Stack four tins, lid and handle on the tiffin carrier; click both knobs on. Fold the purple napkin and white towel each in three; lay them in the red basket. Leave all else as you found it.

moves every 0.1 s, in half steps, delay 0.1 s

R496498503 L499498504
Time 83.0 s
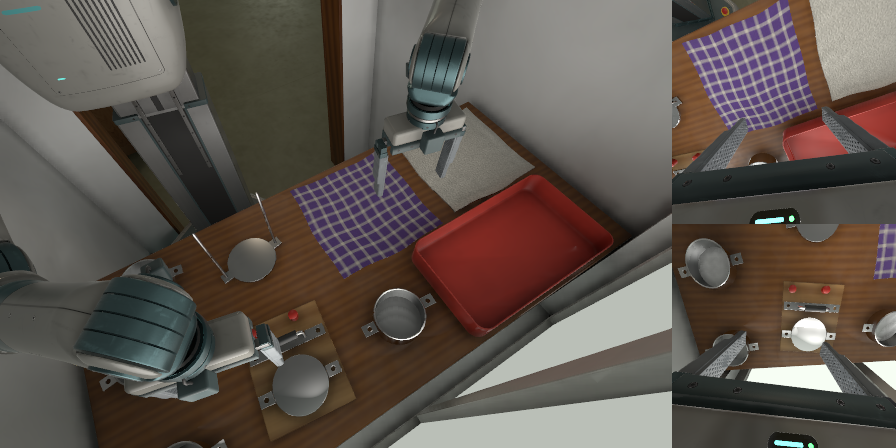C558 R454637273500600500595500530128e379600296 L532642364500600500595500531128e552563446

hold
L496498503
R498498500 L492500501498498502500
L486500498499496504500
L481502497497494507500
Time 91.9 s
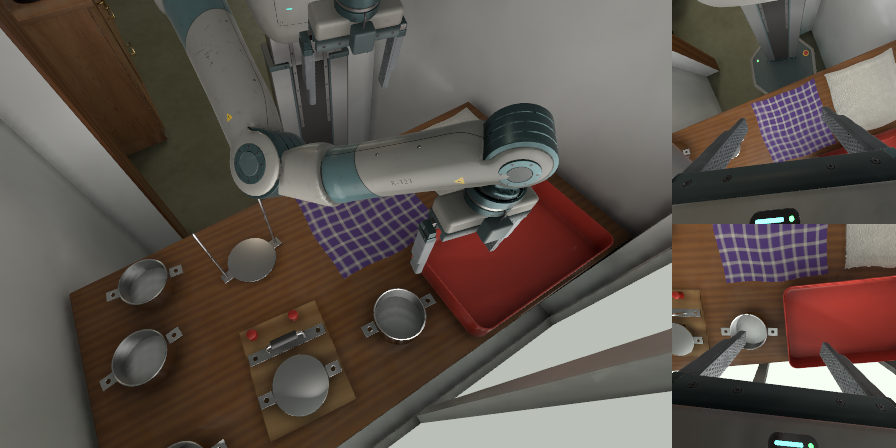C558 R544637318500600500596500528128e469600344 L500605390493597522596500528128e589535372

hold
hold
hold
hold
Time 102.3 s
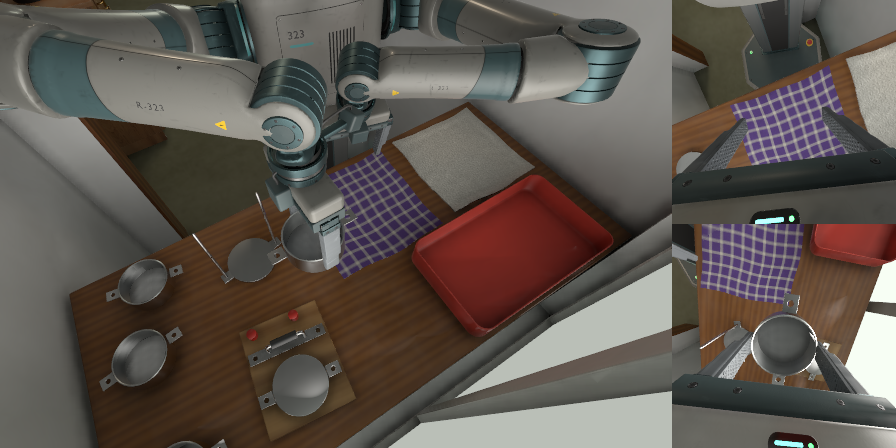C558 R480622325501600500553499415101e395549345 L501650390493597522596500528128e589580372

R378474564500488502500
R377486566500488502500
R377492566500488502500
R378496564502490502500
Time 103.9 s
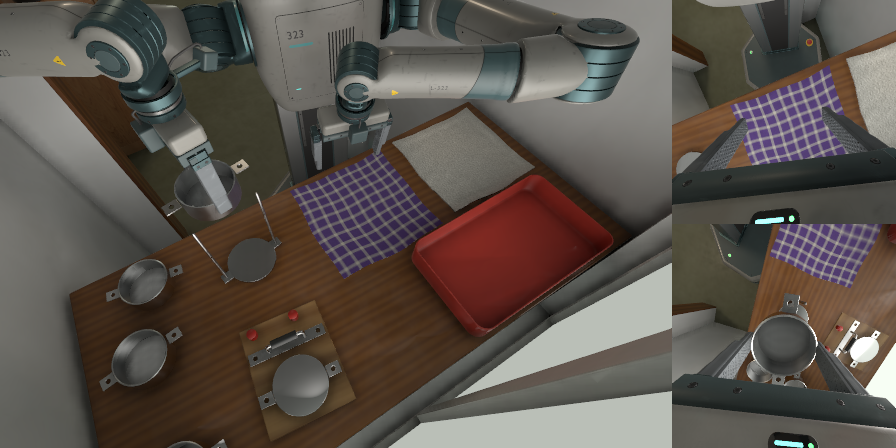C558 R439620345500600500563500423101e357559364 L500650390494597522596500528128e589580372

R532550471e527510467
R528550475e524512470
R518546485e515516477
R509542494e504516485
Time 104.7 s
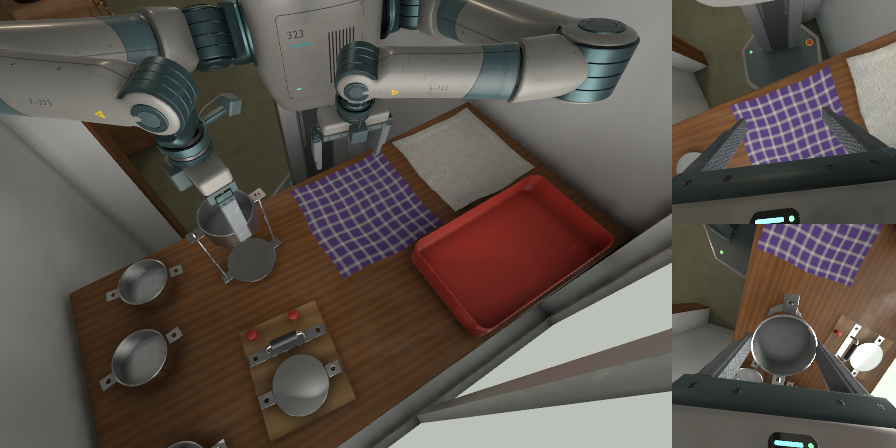C558 R444636340500600500564500423101e361564357 L500650390493597522596500528128e589580372

R501598504
R501610504e506544477
R503616504
R503614504
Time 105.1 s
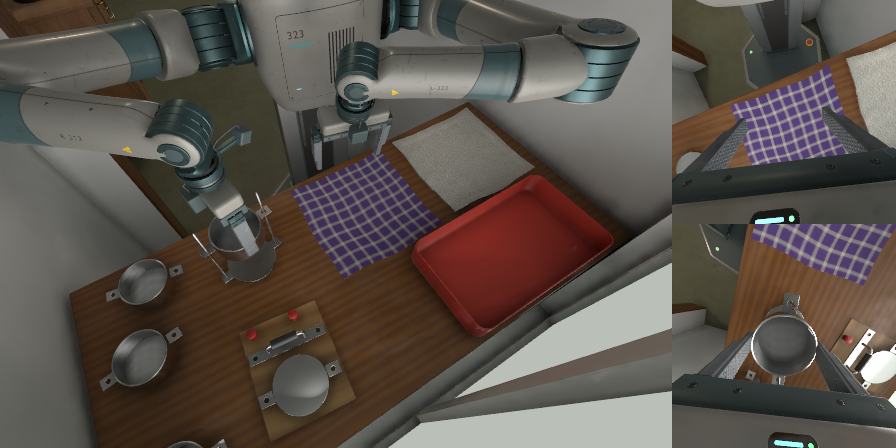C558 R444653340500600501564500423101e361571354 L501651390493597522596500528128e589580372

R503606504
R501590504
R501570504
R501546504500500500515
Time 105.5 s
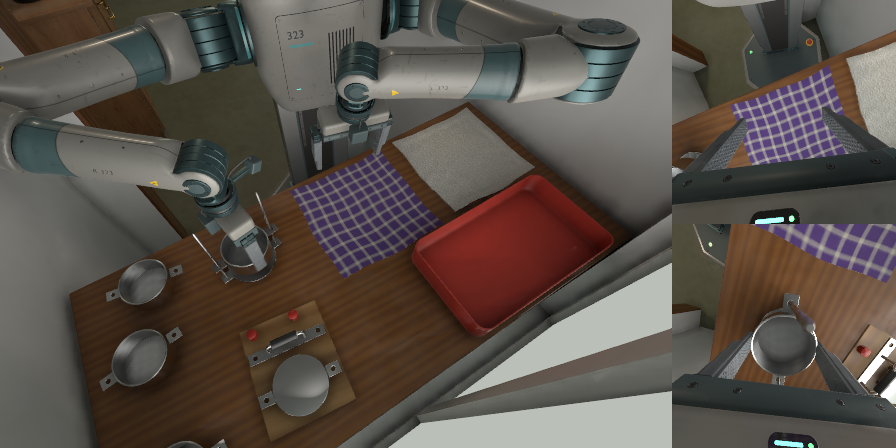C558 R444669340500600500564500423101e363579350 L501651390493597522596500528128e589580372

R503524504
hold
hold
hold
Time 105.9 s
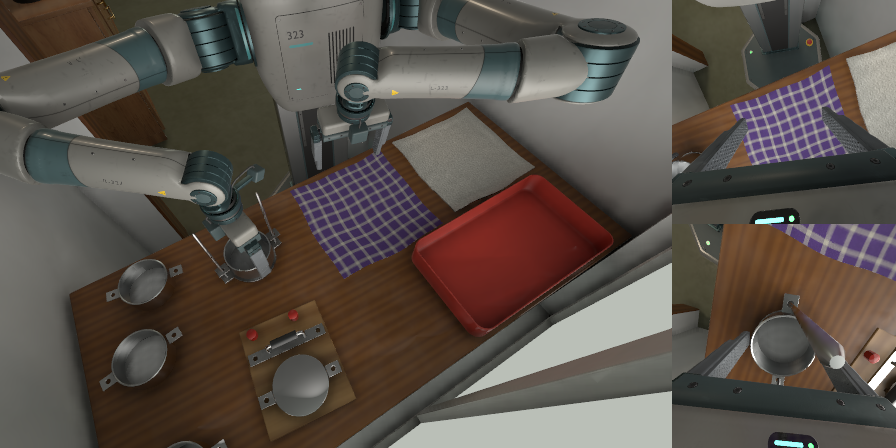C558 R444672340500600501564500423116e363580349 L501651390493597522596500528128e589580372

R500498502
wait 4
R502498502
hold
hold
R502468502
R502436502e498468511
R502396502e493448521
R503374504e492438526
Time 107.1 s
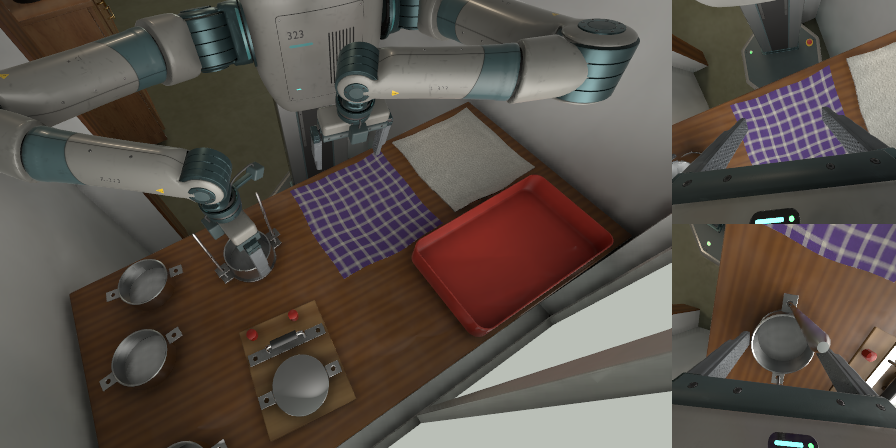C558 R444667340500600501564500423116e363577351 L501650390493597522596500528128e589580372

R501358504e493436530
R501352504e495434531
R498350502
R492354501500502502500
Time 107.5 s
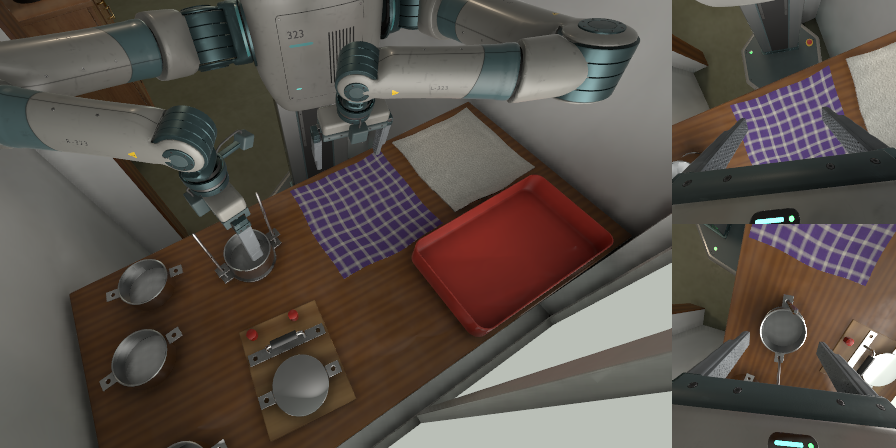C558 R444645340501600500564500423116e361566356 L501651390493597522596500528128e589581372

R462376492500506502500
R426408481500512500503
R390446471500518500500
R369474464500520500500e417550566
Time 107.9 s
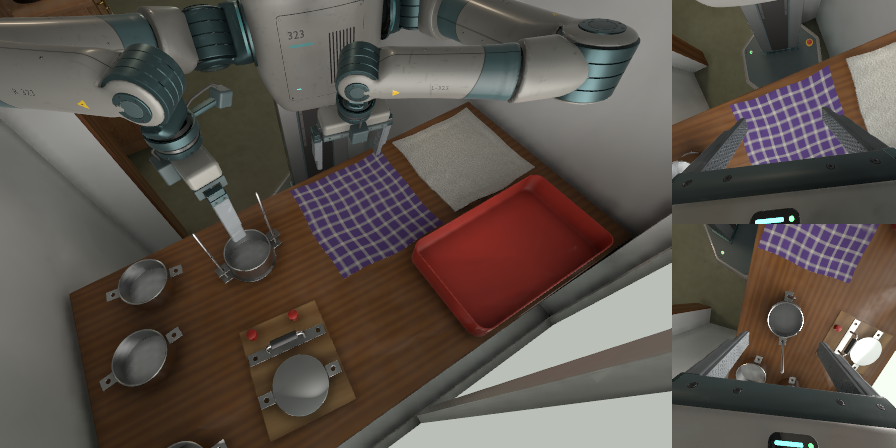C558 R438626338501600500561500421119e354564364 L501651390493597522596500528128e589581372

R359496464498522502500e419562565
R359510464498522502500e425568564
R365532465498522502500e434574559
R373554465500520502500e442574556
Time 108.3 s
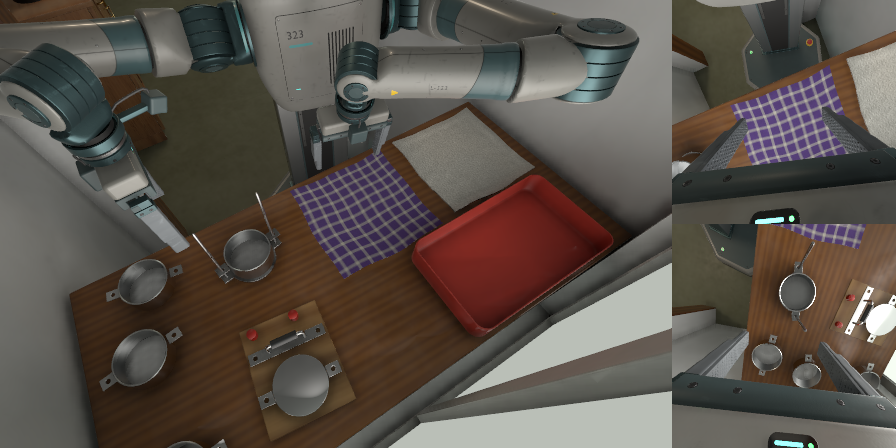C558 R416625332501600500551499414119e341575375 L500650390493597522596500528128e590581372

R390584469500516502500
R405606475499514504500
R424624480499512504500
R437628484498510502500
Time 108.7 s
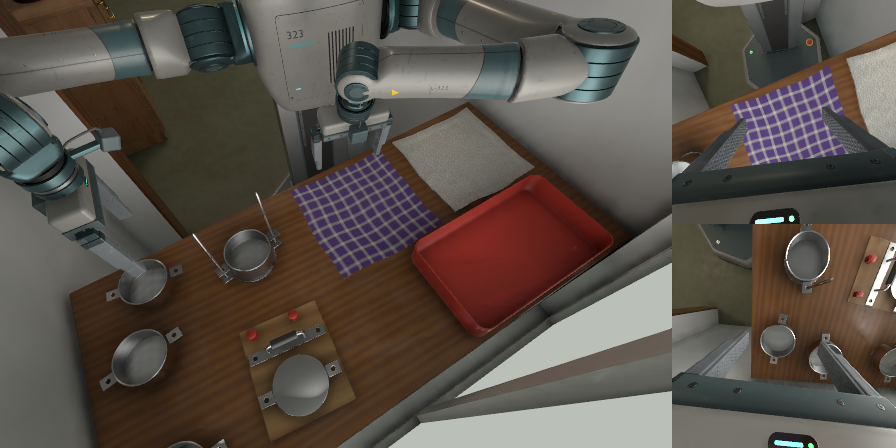C558 R398638327501600500543500410119e334587382 L500651390493597522596500528128e590581372

R449614488498508502500
R460592492
R475558496
R488530498498502500500
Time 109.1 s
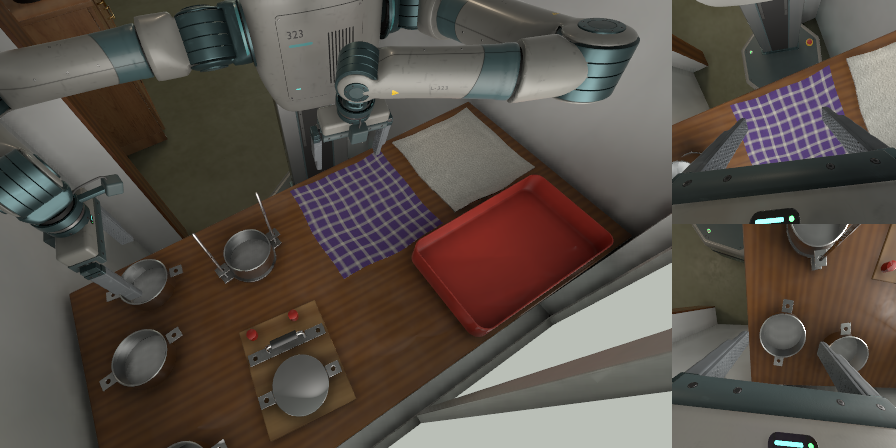C558 R390656325500600500540500408119e331594386 L500650390493597522596500528128e590581372

R496508501
hold
hold
R500518502
